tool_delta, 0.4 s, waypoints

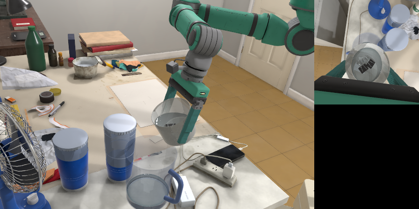R 85 502 693, -22 97 -11, -44 0 90, 108. Camera 775, 4 52 85, 100 -8 0

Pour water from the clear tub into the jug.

R500500498500500500491
